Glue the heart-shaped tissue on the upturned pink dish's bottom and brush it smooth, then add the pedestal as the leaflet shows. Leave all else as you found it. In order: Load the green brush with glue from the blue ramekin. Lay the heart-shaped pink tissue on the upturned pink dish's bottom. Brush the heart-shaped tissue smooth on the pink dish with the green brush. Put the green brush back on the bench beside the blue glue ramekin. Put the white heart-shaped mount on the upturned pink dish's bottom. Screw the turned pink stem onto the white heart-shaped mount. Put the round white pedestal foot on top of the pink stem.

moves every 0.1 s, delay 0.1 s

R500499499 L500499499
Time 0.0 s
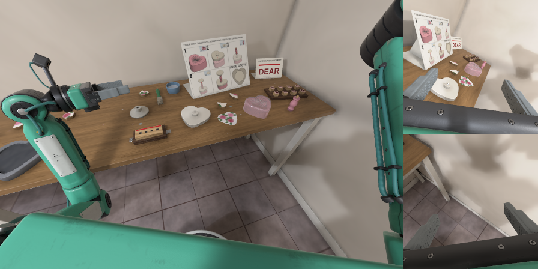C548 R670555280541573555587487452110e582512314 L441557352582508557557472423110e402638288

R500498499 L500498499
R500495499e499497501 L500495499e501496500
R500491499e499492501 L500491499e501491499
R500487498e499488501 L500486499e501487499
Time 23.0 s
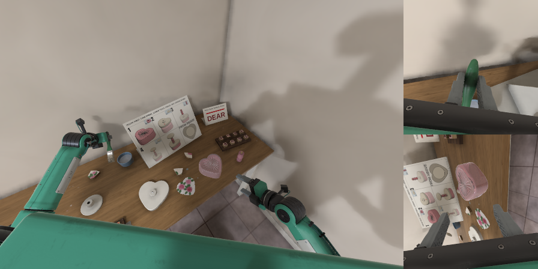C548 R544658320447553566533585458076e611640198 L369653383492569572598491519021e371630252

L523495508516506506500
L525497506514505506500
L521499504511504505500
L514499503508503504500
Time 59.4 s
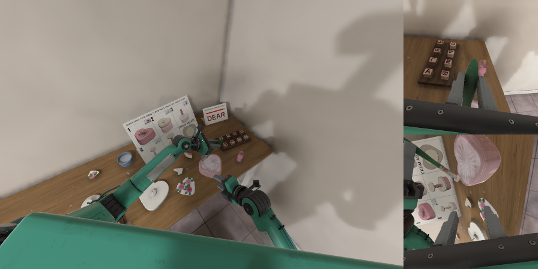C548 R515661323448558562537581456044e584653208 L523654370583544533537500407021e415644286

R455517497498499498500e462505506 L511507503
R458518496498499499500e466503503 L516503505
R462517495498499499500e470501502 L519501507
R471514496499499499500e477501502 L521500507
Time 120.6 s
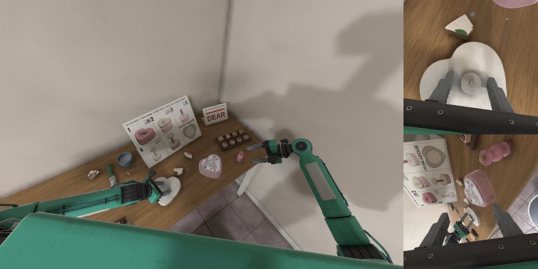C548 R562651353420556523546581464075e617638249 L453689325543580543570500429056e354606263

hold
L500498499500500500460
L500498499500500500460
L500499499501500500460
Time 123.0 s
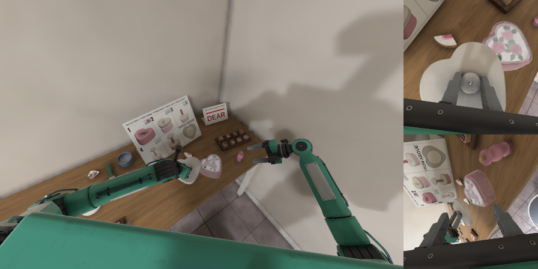C548 R562651353420556523546581464075e617638249 L484668345529580552587500451032e382630282

L546499520501488499500
L545501518501488499500e560519513
L541502515501490499500e556514509
L531502510501492499500
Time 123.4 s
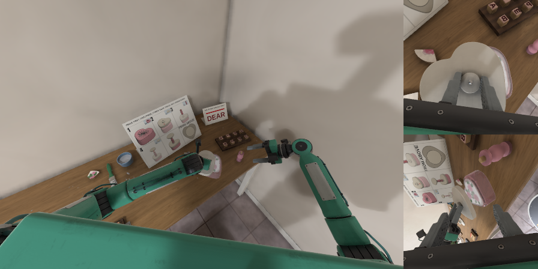C548 R562651353420556523546581464075e617638249 L504668354519580557595500469032e409640290

L520502506501494500500
L509501503
L502499500
hold
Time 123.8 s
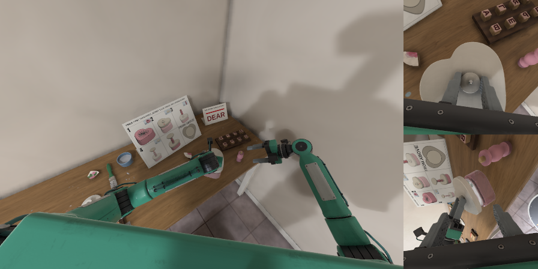C548 R562651353420556523546581464075e617638249 L515670358514579559597500477032e422642292

hold
hold
hold
L498500499
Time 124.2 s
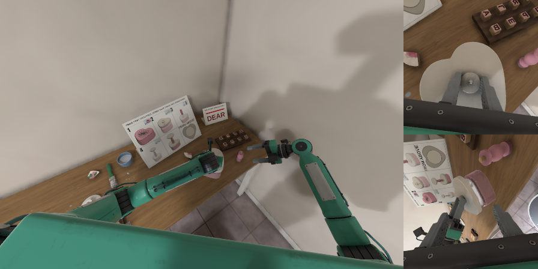C548 R562651353420556523546581464075e617638249 L515670358514579559597500477032e422642292

hold
L498499500
hold
hold
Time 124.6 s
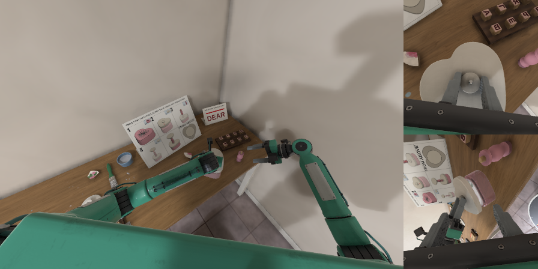C548 R562651353420556523546581464075e617638249 L515670358514579559597500477032e422642292

hold
L500503497
L500507496
L500508497
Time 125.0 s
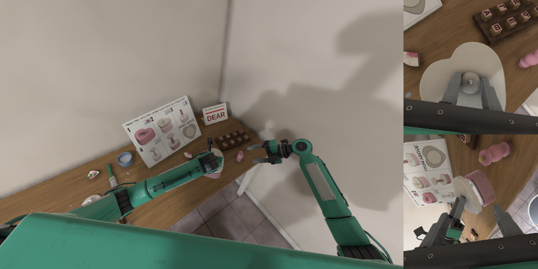C548 R562651353420556523546581464075e617638249 L515670358514579559597500477032e422642292

L500507498
hold
hold
hold
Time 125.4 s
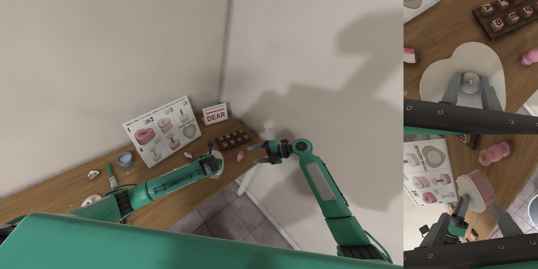C548 R562651353420556523546581464075e617638249 L515674357514579559597500477032e422643291

hold
hold
L499499499
L499500499
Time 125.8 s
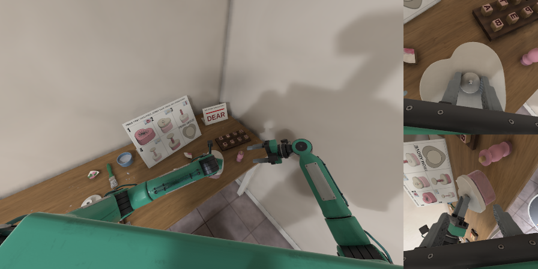C548 R562651353420556523546581464075e617638249 L515674357514579559597500477032e422643291

L499502499
L499503499
L499503499
L499504499
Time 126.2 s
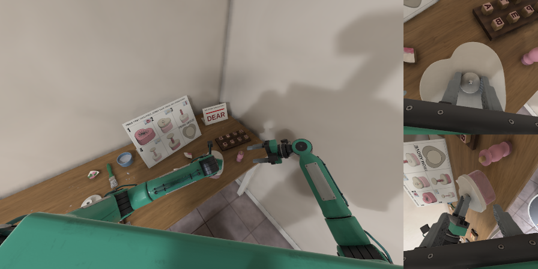C548 R562651353420556523546581464075e617638249 L515675357514579559597500477032e422643291

L499504499
L499504499
L499504499
L499504499
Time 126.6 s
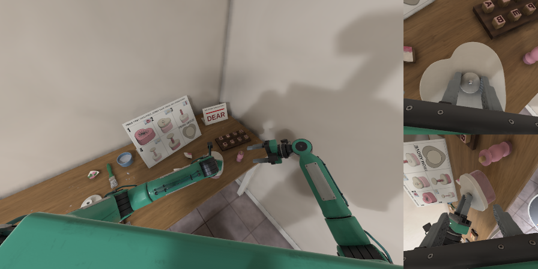C548 R562651353420556523546581464075e617638249 L515677357514579559597500477032e422643290

L499499499
hold
hold
hold
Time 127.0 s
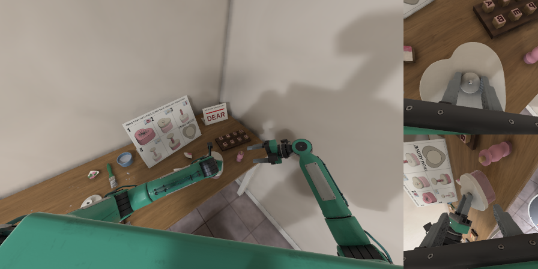C548 R562651353420556523546581464075e617638249 L515677357514579559597500477032e422643290

hold
hold
L499500499
L499502499
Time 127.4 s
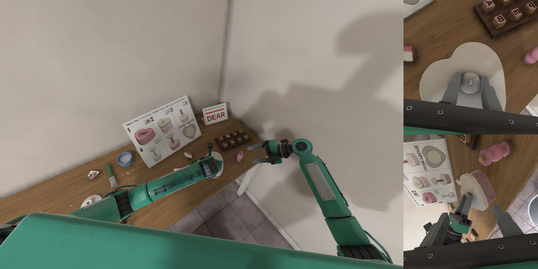C548 R562651353420556523546581464075e617638249 L515677357514579559597500477032e422643290

L499503499
L499505499
hold
hold
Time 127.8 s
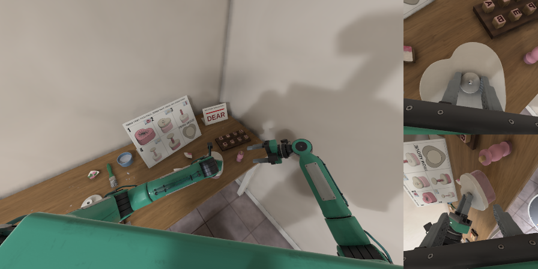C548 R562651353420556523546581464075e617638249 L515677358514579560597500477032e422643290

hold
hold
L499502499
L499499499
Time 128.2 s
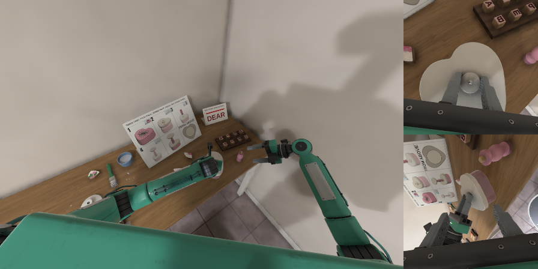C548 R562651354420556523546581464075e617638249 L515677358514579560597500477032e422643290

L499496499
L499494499
hold
L499495499
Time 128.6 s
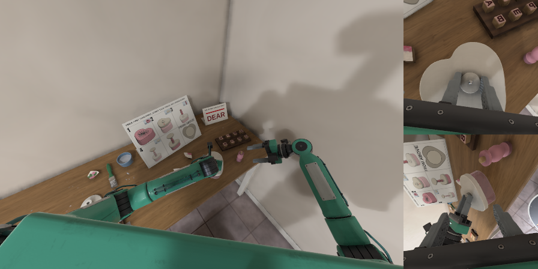C548 R562651353420556523546581464075e617638249 L515677357514580559597500477032e422643290

hold
hold
hold
hold
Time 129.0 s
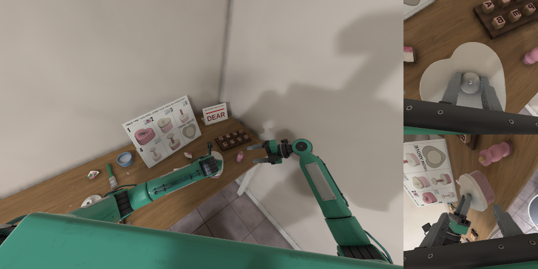C548 R562651353420556523546581464075e617638249 L515676357514579559597500477032e422643290

hold
hold
hold
hold
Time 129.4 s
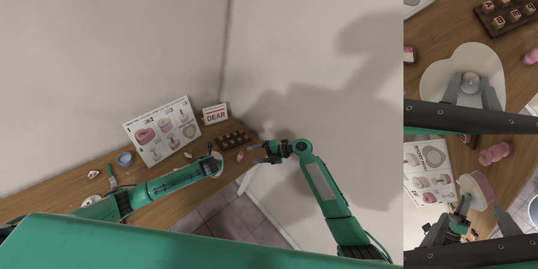C548 R562651353420556523546581464075e617638249 L515676357514579559597500477032e422643290

R497497501500499497500 L500500499
R495495504500498493500 L500503499501500500524
R492494507500497488500
R491494509501496485495 L498500498500500500500
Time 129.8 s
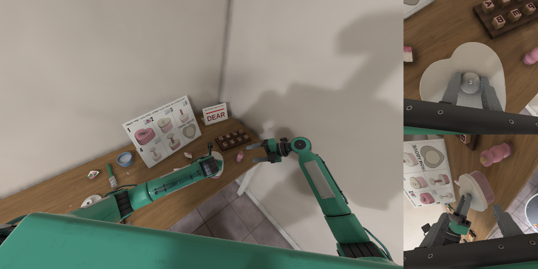C548 R561650354423560522551579465075e617637251 L515677358514579560597500477038e422643290

R492496510500496484500
R494499509500495483493
R495502509500495483500
R496504508499495483500 L499498499
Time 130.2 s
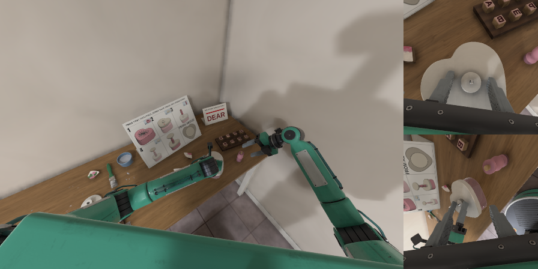C548 R558649359438577518571564469063e618632262 L515677357514579560597500477056e422643290

R497506508499494483500 L499490496
R498509509499494484500 L498482494
R499511509498494484500 L496478493499499499500
R499513509498494484500 L495480493498498497500
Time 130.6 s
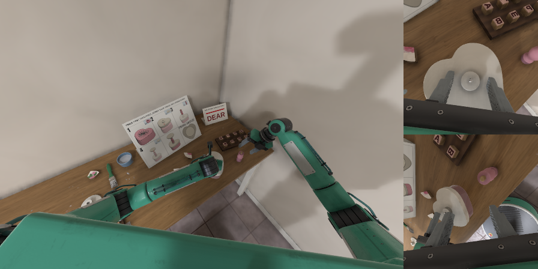C548 R557653363458590512587543475063e617627273 L515673356514579560597500477056e421643291

R500516510497494483500 L495487494496495493500
R500518510497494484500 L496494495493493489500
R501518510497493485500 L496497497492492487500
R501519509497494485500 L496499497493492487500e497507486
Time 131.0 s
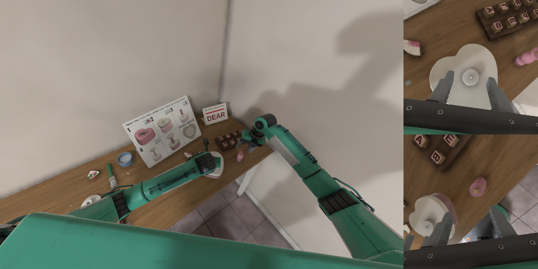C548 R557660368481598505597519483063e612623284 L513667354518581555598489484056e420643289

R502515507498496488500 L495501497493492487500e497507485
R501509504499497492500 L495501498492492487503e497505486
R500503501 L496500498492492488500e498504489
R499501499500499499500 L497500498491492488494
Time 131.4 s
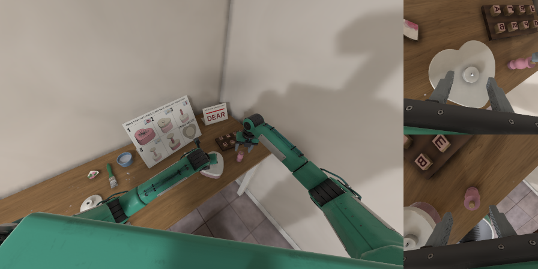C548 R558667371499600500599501490063e607620290 L511668353528583548595469499058e418646282

L496501498490491489500
L496501499490491489491
L497501499490492489500
L497501499490492489495
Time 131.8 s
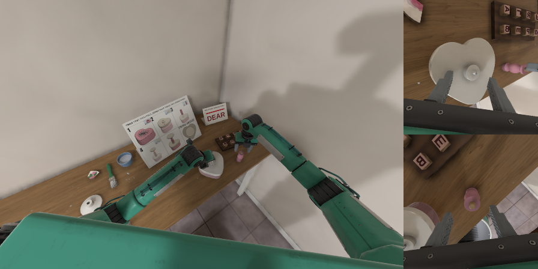C548 R558668371500600500600500491063e606620291 L510668353537584540587454517053e418648278

L498500499490492490500
L498500499490492490500
L497501500489491490500e507505492
L497501500489491490500
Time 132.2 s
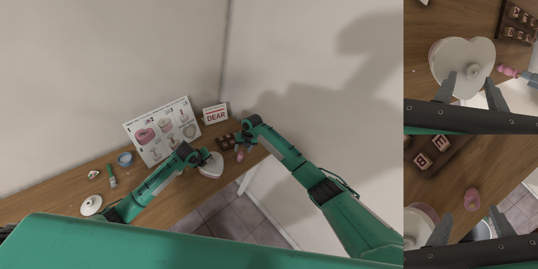C548 R558668371500600500600500490063e606620291 L509669353546583532575445536048e418649275

L498501500488492491500
L498501500487492492503
L497502501487492492500
L497502500487492492495
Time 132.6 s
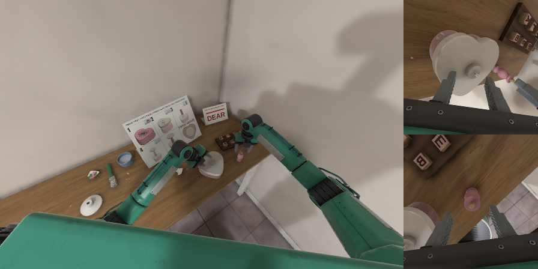C548 R558667371500600500600500490063e606620291 L508670353553581523561444556051e421651272

L498501500487492493500
L499501501487493493500
L498501502488493492500
L498501502487492492500e511502499
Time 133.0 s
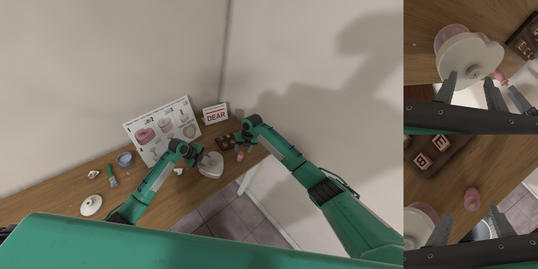C548 R558667371500600500600500490063e606620291 L507671354560578514547451573046e424651272

L498501501486492494500
L499501501486493495500
L498502502485494495500
L498502502485494496500
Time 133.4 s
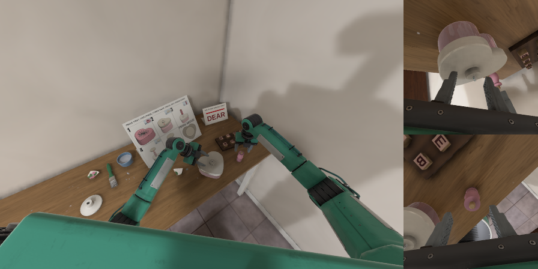C548 R558667371500600500600500490063e606620291 L506672355567574505533464587046e428652272

L498502502485494496500
L499501502485493495500
R500499499 L499501502486494495500
L499501502487494496500
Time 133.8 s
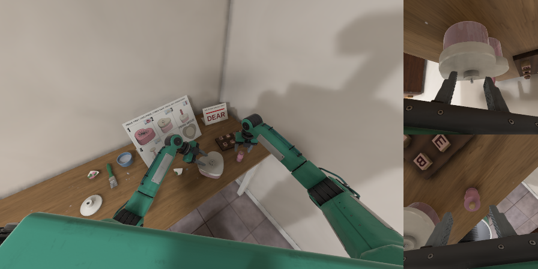C548 R558667371500600500600500490063e606620291 L506673356572569495522484596046e432651274

L499501501490495497500e509498505
L499500501493497498500
L499500500496499499500
hold
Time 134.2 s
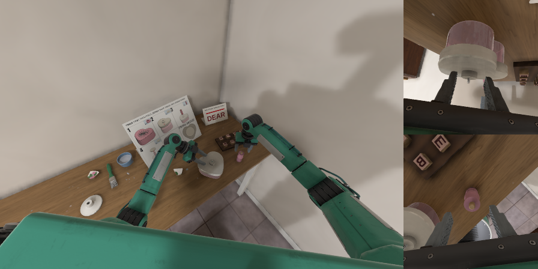C548 R558668371500600500600500490063e606620291 L505674357576564490515499599046e435651276

hold
hold
hold
hold
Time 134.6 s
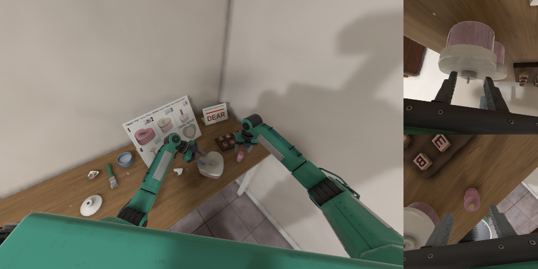C548 R558668371500600500600500490063e606620291 L505674357576564489515500599046e435651276

hold
hold
L500500499
L500502499
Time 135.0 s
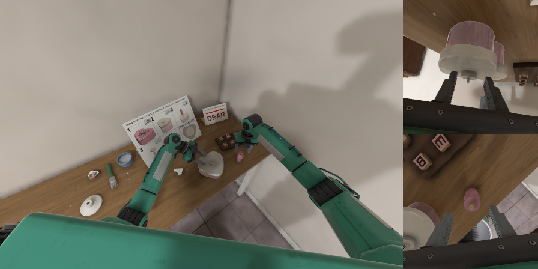C548 R558668371500600500600500490063e606620291 L505674357576564489515500599046e435651276

L500504499
L500504499
L500504499
L499505499
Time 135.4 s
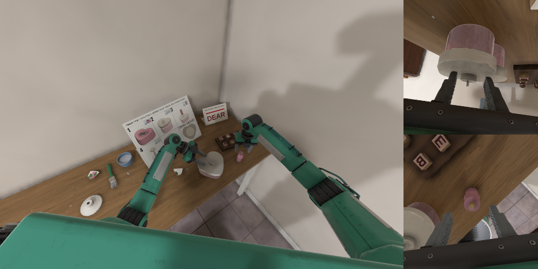C548 R558668371500600500600500490063e606620291 L505676357576564489515500599046e435651276

L499505499
L500505499
L500499499
hold
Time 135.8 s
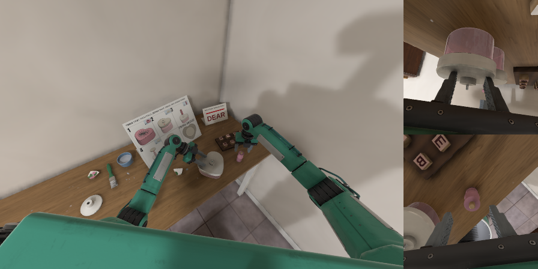C548 R558668371500600500600500490063e606620291 L505677358577563489515500599046e435651276

hold
hold
hold
hold
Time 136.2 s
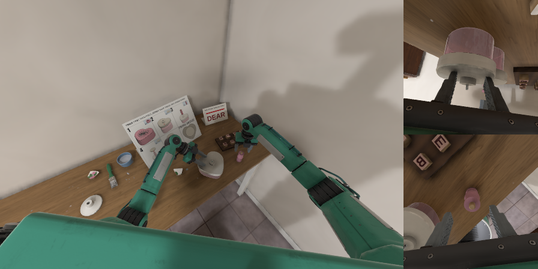C548 R558668371500600500600500490063e606620291 L505677357576564489515500599046e435651276

hold
L499500499
L499503499
L499506499
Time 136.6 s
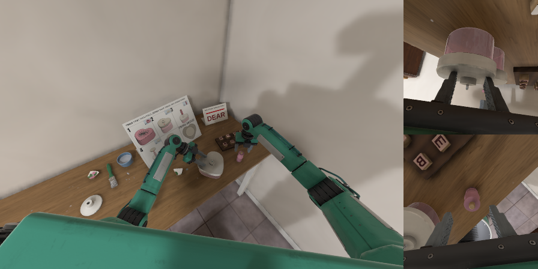C548 R558668371500600500600500490063e606620291 L505677357576564489515500599046e435651276

L500508499
L500509499
hold
hold
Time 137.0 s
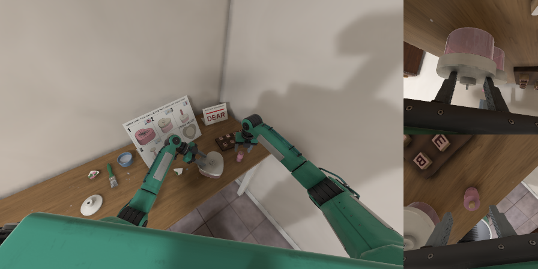C548 R558668372500600500600500490063e606620292 L505678358577563489515500599046e435651277

hold
L499510498
L499511498
hold
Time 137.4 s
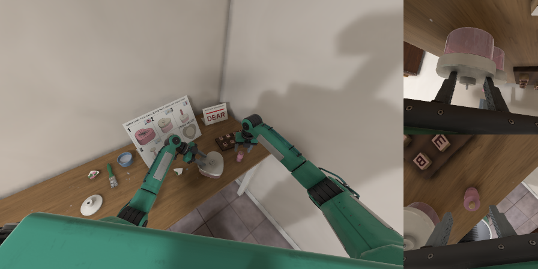C548 R558668372500600500600500490063e606620292 L505678358577562488515500599046e435651277

hold
R500509500
R501518500
R501524500
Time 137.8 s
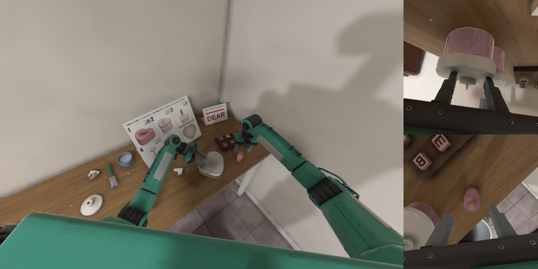C548 R558669372500600500600500490063e606621292 L505678359578562488515500599046e435651278

R501527500
R500527500
R499525500
R499521500
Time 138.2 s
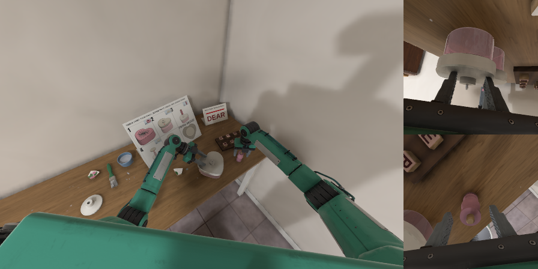C548 R559681372500600500600500490063e604623290 L505678359578562488515500599046e435651277

R499517500
R500510500
hold
hold
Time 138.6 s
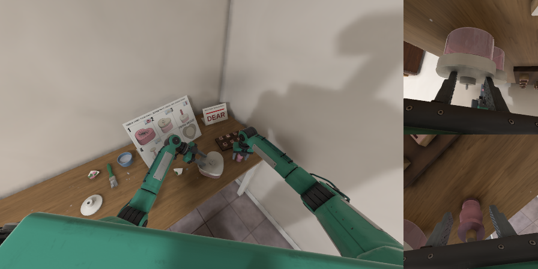C548 R559689372500600500600500490063e602625289 L505678359578562488515500599046e435651277

hold
hold
hold
hold
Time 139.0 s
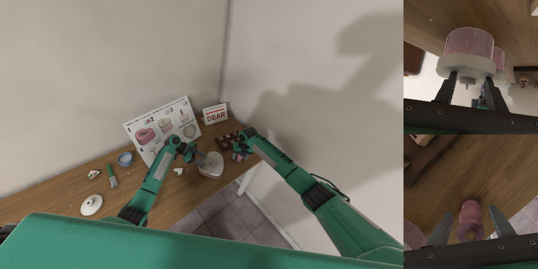C548 R559689372500600500600500490063e602625289 L505678359578562488515500599046e435651277

R500499501
hold
hold
hold
